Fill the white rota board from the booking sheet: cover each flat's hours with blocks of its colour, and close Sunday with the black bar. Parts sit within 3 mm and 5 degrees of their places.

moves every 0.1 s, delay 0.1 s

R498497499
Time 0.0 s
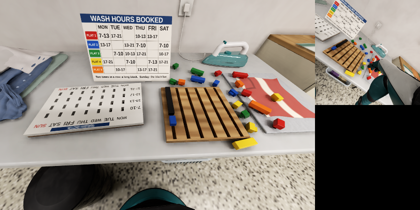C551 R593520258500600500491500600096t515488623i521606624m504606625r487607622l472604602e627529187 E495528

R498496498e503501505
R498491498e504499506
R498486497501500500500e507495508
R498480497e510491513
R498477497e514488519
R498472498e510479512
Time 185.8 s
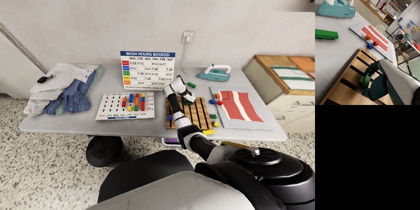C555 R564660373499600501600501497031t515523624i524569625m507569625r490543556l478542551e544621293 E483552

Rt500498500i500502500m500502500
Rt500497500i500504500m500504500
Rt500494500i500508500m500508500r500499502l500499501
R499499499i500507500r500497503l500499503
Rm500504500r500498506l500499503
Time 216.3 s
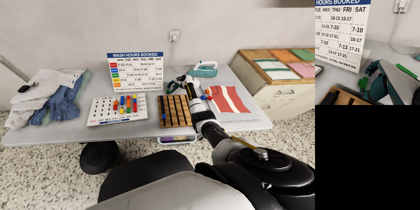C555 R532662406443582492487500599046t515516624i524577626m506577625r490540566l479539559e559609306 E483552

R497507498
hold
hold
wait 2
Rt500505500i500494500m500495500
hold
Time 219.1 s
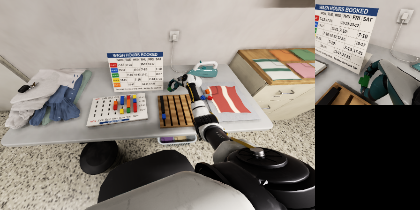C555 R533655404448586495479493598031t515523624i524569625m506569625r490542556l478542551e563612302 E483552

R511493486513487491500
R510495486513487491500
R510496485514486491500
R509497485514486491500
R508498485513487491500
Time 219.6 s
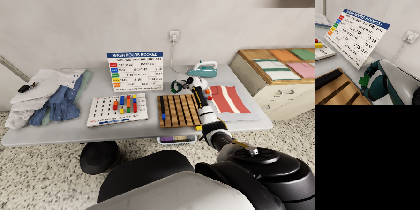C555 R540652397464593507453475585031t515523624i524568626m506569625r490543556l478542551e572616295 E483552

R507499485513487491500
R507498485513487491500
R506499484514487491500
R505499484514487491500
R504500484513487491500
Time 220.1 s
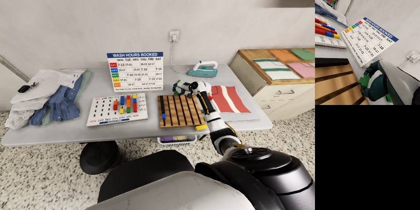C555 R544653391475594523432466565031t515523624i524568626m506569625r490543556l478542551e580617287 E483552

R504499485513487491500
R502500484513487491500
R502500483513486491500
R500500483513486491500
R500500483514486491500
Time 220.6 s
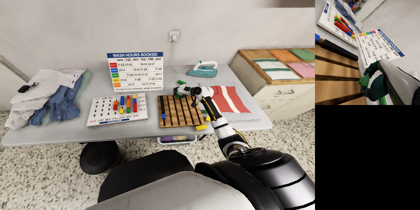C555 R547653384483590539414467539031t515523624i524568626m506569625r490543556l478542551e588617280 E483552

R498500483514487492500
R498500482514486492500
R497500481513486492500
R496500481513486492500
R495500481514486493500
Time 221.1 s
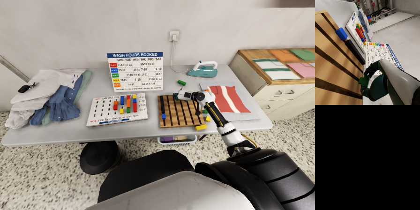C555 R546654377484582555405473513031t515523624i524568626m506569625r490543556l478542551e595615273 E483552

R493501480514486493500
R493501479514486493500
R492501479514486494500
R491501478514486494500
R489501477514486494500
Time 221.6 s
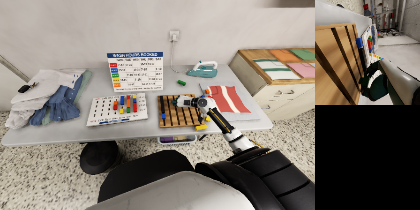C555 R543654368478569569402485485031t515523624i524568626m506569625r490543556l478542551e601613266 E483552

R490501479513487495500
R491500482510489496500
R494500488507493497500
R496499494
hold
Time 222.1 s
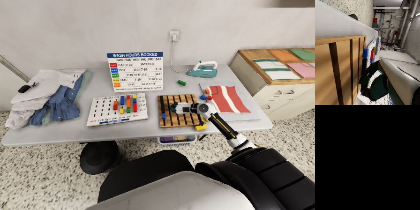C555 R539655359469557576407498464031t515523624i524568626m506569625r490543556l478542551e604611260 E483552

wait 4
R499499500
hold
hold
B500500496
B500500482
B500500464
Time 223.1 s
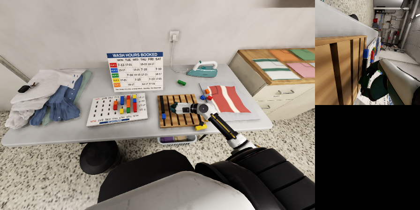C555 R539655359469557576407498464031t515523624i524568626m506569625r490543556l478542551e604611260 E483552

B500500449
B500500440
B500500437
B500500441
B500500451
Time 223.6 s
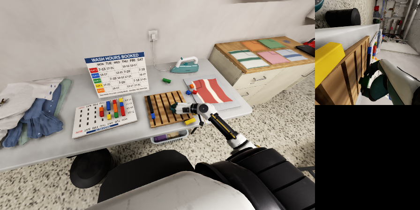C555 R539655359469557576407498464031t515523624i524568626m506569625r490543556l478542551e604611260 E483552

B500500466
B500500485
hold
hold
hold
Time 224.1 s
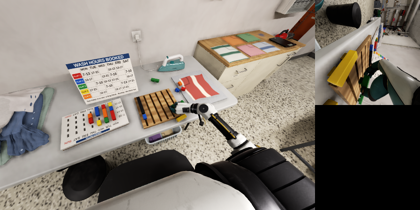C555 R539655359469557576407498463031t515523624i524568626m506569625r490543556l478542551e604611260 E483552

hold
hold
R499500500
R499502500
R499504500499500500500
R499505499
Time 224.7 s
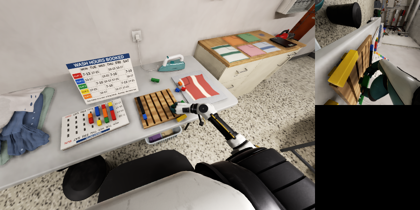C555 R539655359469557576407498464031t515523624i524568626m506569625r490543556l478542551e604612260 E483552

R498505500499500499500
R498504500499500499500
R499504500
hold
R499502499
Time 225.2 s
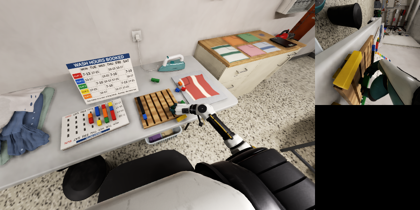C555 R539658359469558575407498464031t515523624i524568626m506569625r490543556l478542551e602614260 E483552

R499501500
R499501500
hold
hold
hold
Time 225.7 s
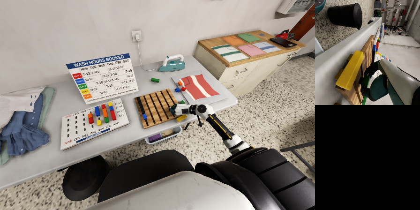C555 R539660359469558575407498464031t515523624i524568626m506569625r490543556l478542551e601614260 E483552

hold
R499500499
hold
R499501500
R499501500
R499499500
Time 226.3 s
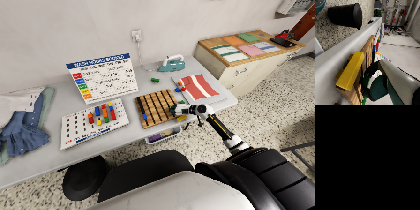C555 R539660359469558575407498464031t514523624i524568626m506569625r490543556l478542551e601614260 E483552

hold
hold
hold
hold
Rt504517496i498490497
Rt503513497i499492498m500495499
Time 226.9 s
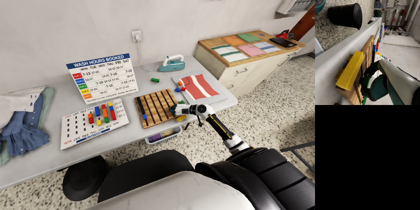C555 R539660359469558575407498464031t514523624i524568626m506569625r490543556l478542551e601614260 E483552

R500499499t501505499i500497499m500498499
Rt500499500i501501500m500501500
Rt500497500i500503500m500503500
Rt500496500i500505500m500505500
Rt500495500i500508500m500506500r500499502l500499501
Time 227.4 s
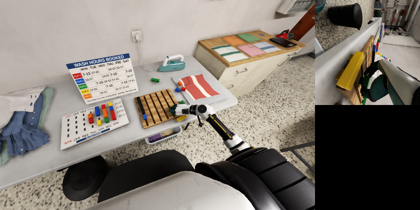C555 R539660359469558575407498464036t514520624i524571626m506571625r490543556l478542551e601614260 E483552

R498498500t500497500i500505500m500504500r500498506l501498505
Rt501499500r500498504l500499504
R499497500r500497504l500499503
R501488496500501500500r500498504l500500502
R502478492499501499500
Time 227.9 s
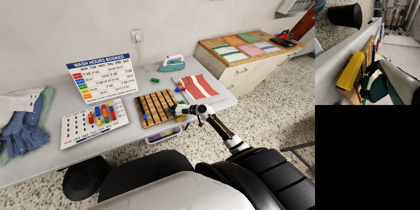C555 R539659359469558575407498464044t515517624i524577626m506576625r490540561l478540555e601614260 E483552

R502476491497504499500l501500502
R500480494495507499500r500500502
R498486497494510499500r500501501l500500502
R497489499494512499500r500501501
R497491499492513499500r500501501l500500502
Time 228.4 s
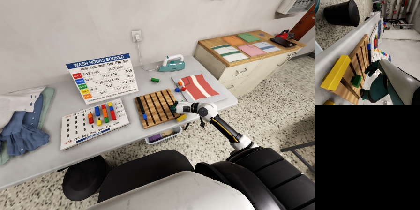C555 R540651356478564574404497474044t515517624i524577626m506576625r490540565l478540558e607609258 E483552

R497492500491514499500
R498493501491516499500
R498494502490517500500
R497493502489518501500
R497494503489518501500
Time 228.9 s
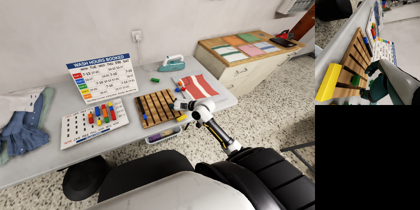C555 R540648356497575566400496500044t515517624i524577626m506576625r490540566l478540559e599616255 E483552

R497495503490518502500
R497496503490517503500
R497497503490517503500
R497497503490517503500
R498497503490517504500
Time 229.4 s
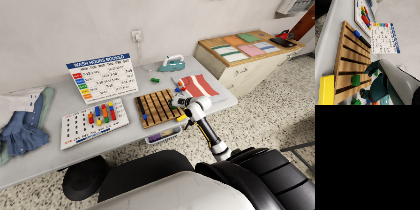C555 R540647357510585551404494528044t515517624i524577626m506576625r490540566l478540559e586625256 E483552

R498497503490517505500
R498497504491518506500
R498498504491518506500
R499498504492517507500
R499498503492517507500
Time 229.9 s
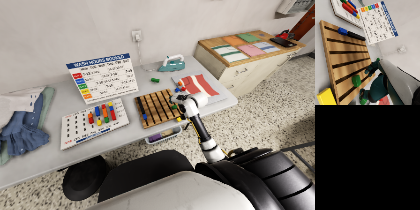C555 R539647359514594531419493558044t515517624i524577626m506576625r490540566l478540559e575629260 E483552

R499498503493517508500
R499498503493517508500
R499498503494517508500
R499498503494518508500
R499499503495517509500
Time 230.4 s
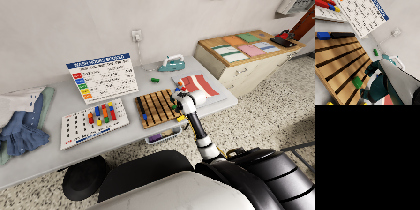C555 R539646360507599516441492580044t515517624i524577626m506576625r490540566l478540559e571630263 E483552

R500499503496517509500
R500499502497514508500
R500498501498511506500
R499498501499507504500
hold
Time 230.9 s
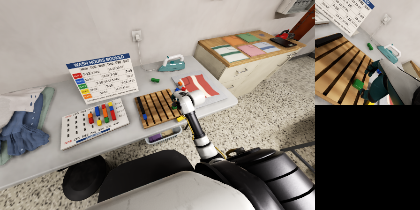C555 R539647361497600509463491593044t515517624i524577626m506576625r490540566l478540559e569630263 E483552

hold
hold
R499507499500499500500t500505500i500494499m500496500
R499516499
R499522499i500495500m500496500
R499521500t499500500i500501500m500500501
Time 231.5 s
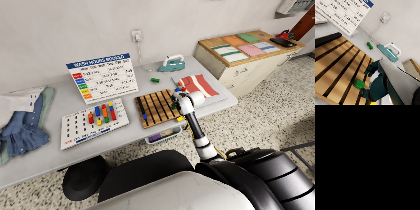C555 R539650361496600508464491593037t515520624i524572625m506573625r490540566l478540559e568631262 E483552

R499517499t500505500i500499500m500498500r500500499l501500499
R500512499t500502500i500499500m500498500r500500501l500499500
R500506499t501505499i499497500m500497499r500500499
Rt500499500i500501500m500499500r500500501
Rt500499500i500500501
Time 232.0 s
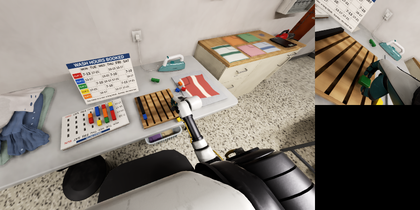C555 R539658361496600508464491593031t515525624i524570625m506570625r490540566l478539559e567631260 E483552

hold
Ri500499500
Rt500504500i500493499m500495500
hold
Ri500495500m500495500
Rt500503500i500496500m500495500
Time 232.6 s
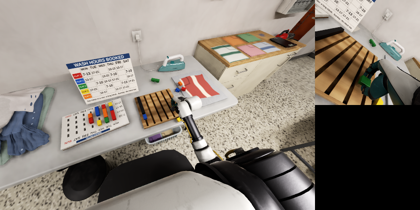C555 R539658361496600508464491593023t515527624i524565625m506566625r490540566l478539560e567631260 E483552

Rt500498500i500496500m500495500
Rt500499500i500499500m500499500
Rt500507498i499498499m500498498r500500498l501501499
Rt501516496i499496498m500497497r500500497l501501497
Rt501518495i499493497m500494497
